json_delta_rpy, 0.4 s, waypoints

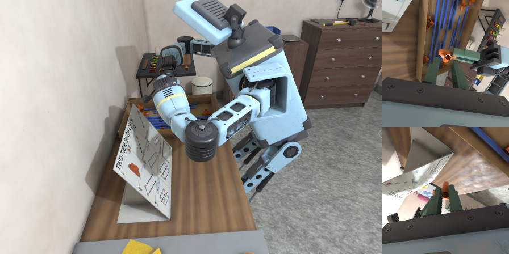R 423 -21 210, 0 71 -70, -70 -50 -51, 15. L 423 55 242, 0 -71 -70, 0 -70 71, 26. Base. Camera 346 1059 770, -2 -83 -55, -100 4 -3

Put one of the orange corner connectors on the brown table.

{"right": {"position": {"x": -0.6, "y": 0.3, "z": 0.3}, "grip": 0.00}, "left": {"position": {"x": -0.7, "y": 0.3, "z": 0.3}}, "base": {"forward": -17.5, "left": 40.2, "turn_left": -0.1}}
